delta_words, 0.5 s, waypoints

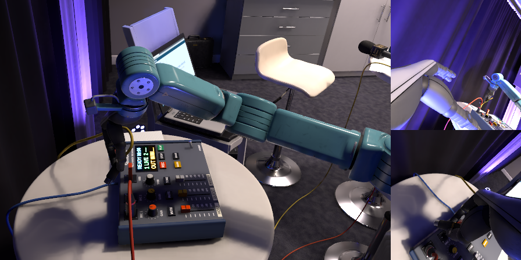R -127 471 595, 7 95 -29, -47 29 83, 7, tips 12 29 124, 16 58 126, 7 45 62. L 244 406 145, -35 13 93, 87 40 27, 96, tips 15 12 123, 21 -106 124, 4 -106 125. Camera 1533, 4 54 84, 100 -8 0

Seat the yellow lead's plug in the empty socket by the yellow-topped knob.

R right 30 down 23 away 5 tipaway 11 cw 8 tipright 15 close 7t504513497i503485495m500500500 L up 1 tipaway 0
